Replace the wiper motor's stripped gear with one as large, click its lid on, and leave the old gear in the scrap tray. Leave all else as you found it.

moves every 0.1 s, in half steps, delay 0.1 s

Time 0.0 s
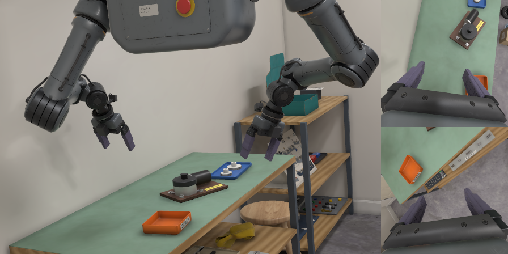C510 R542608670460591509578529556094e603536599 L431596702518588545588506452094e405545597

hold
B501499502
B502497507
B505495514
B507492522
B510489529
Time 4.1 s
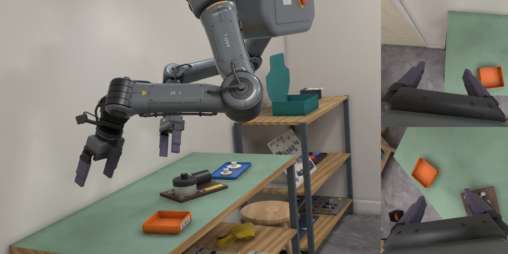C510 R472608710487591461453529584094e549536763 L427596604458588523557506582094e528545567

R508504509501502504496 L504502511502502500500
R515508517502506510484 L511506526502504502496
R530516531503512516500 L522512551504508501500
R542520541504516522479 L532516571506512501493e524512530
R548522548504518524500 L537518589509514502500e530514539
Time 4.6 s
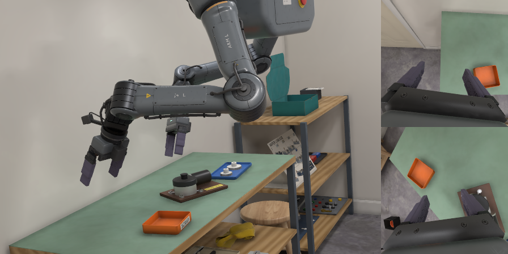C510 R478611717474590465457522588066e565538768 L431598614459587528562504578094e531547570

R548522550505520526488 L541522598511516502489e534514540
R546522548505520526500 L539522600511516502500e532512541
R546520548503518526488 L539520600509516504496e532510543
R546520550503518528500 L541520600509516504500
R548520552503518528488 L541520600511516504497e511498504
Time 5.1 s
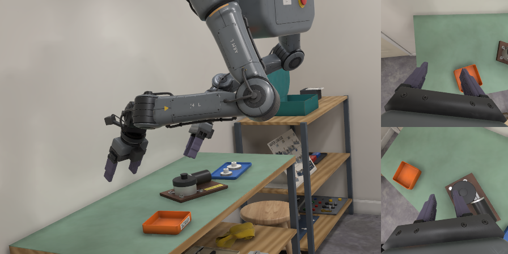C510 R490617730448582475470509595042e595536772 L442604642462582542573499568079e540550581

R548520548503518528500 L541520600511516504500e487492472
R546518548503518528489 L539520599511516504496e468492461
R546518548503518526500 L541520598511516504500e455496466
R544518549503518526495 L541520600511516506497e445502476
R533514536502514520500 L541520600511516506500e438508485
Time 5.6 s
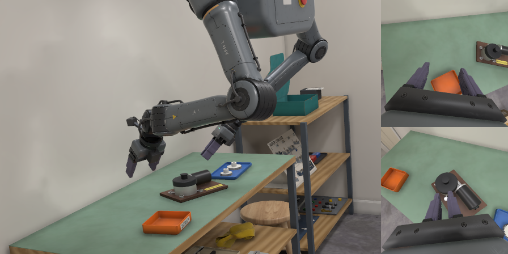C510 R503622744426566488485501599013e614532770 L454610670466576556583496556069e531549574

R523508524501508514500 L541520598511514506496e433512498
R508502513 L539518600511514506500e428514509
L541518600511516506496e427516522
L541520598511516506500e429518534
L541520598511514506497e431518545
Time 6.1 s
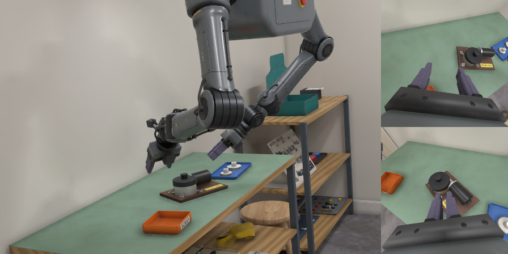C510 R506623747422561491488500599013e617531769 L465615697471568568590496543061e512553579

L543520600511514506500e433518555
L543518600511516506496e436516563
L543518598511514506500e440512572
L543518598511514506497e446508579
L539518590509514506500e456506581
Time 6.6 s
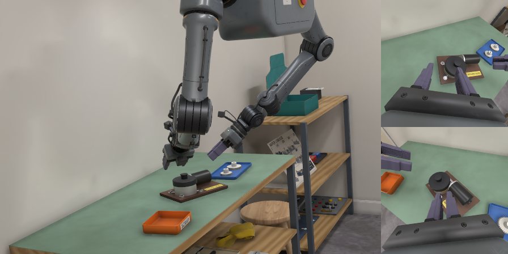C510 R506623747422562491488500599013e617531769 L476621724476558578595498531051e495557597

L533516577509512506500e467502575
L524510554507508505500e474498556
L516506534504504501500e478498537
L507502515e487498519
hold
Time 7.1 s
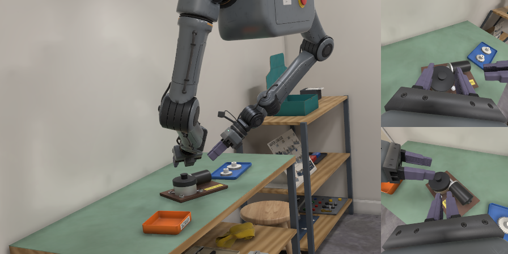C510 R506623747422562491488500599013e617531769 L482623738479553582597500524051e488557611

hold
hold
hold
R496510499 L499510504500500500497
R491524498 L498522511500500500493
R485546495 L497534517
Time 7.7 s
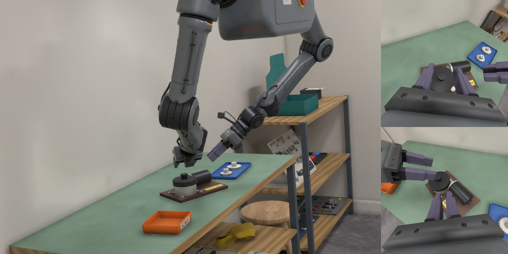C510 R506626747422562491488500599013e615533768 L482626739479553582597500525051e489557613

R478564494 L496542521
R480580493 L497540515
R485584495500498500500 L497530507
R493570495 L500520498
R498552498 L500510498
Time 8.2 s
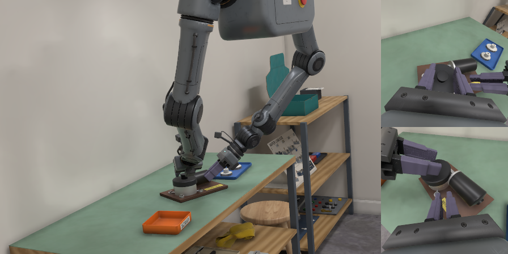C510 R501646745422561490487500599013e604545759 L481635742479553582597500524044e492557620

R500536502 L502506502
R500524502
R502514500
hold
R511514496501500496500 L501502496500500500460
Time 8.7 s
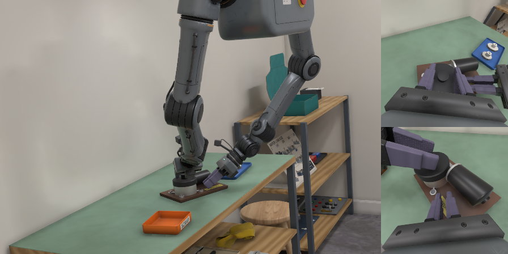C510 R500649746421560490487500599013e601547756 L481635742479553582597500524044e492557621

L502502498500500500460
L502500498500500500460
hold
hold
L502500498500500500467
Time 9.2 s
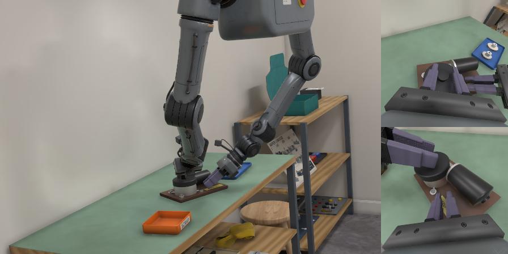C510 R500649746420560490488500599013e601547756 L481635742479553582597500525026e492557621

R509514496
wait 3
L504494499
L504486499
L504472499500502500500
L503462495
L493456485500498500500
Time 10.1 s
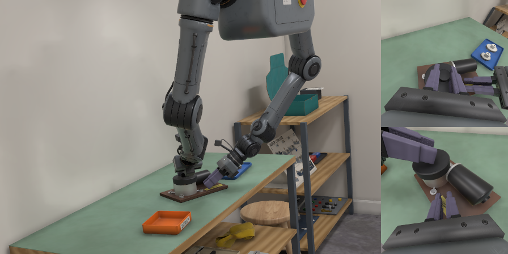C510 R500649746420560490488500599013e601547756 L481631742480553582597500524026e490557618

L484452470500494500500
R509504496 L469470441500488500500
R509490496501500496506 L456492417500482500500
R504460497 L450504406500480500500e504492424
R496432499500500498512 L448504406500480500500
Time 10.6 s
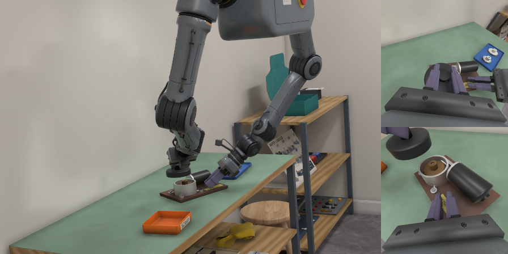C510 R501648745422561490488500599013e604545759 L473624727471553580594500534026e487556601

R490420500500506500500 L448504408500480502500
R476422492500514502511 L448504406500480502500
R460450483499522504500 L447504404500480500500
R446480482499530506507 L447504402500480500500
R441500479501534506500 L447504404500480500500
